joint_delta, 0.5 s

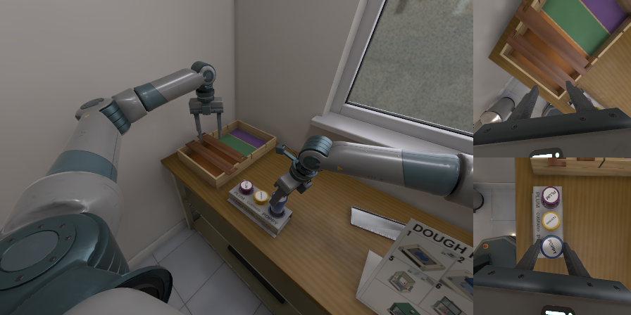R joints 92 5 -101 97 -95 64 22, 551 158 129, 9 26 -96, 95 -31 0, 56. L joints 83 64 -72 84 85 -101 59, 617 532 219, 0 0 -100, 63 -77 0, 72. Torso joints 659. Base. Camera 127 51 655, 63 44 -64, 57 -82 0

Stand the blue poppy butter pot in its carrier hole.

R502500501500502501500493 L497499507499498496499500 T497 B500500500
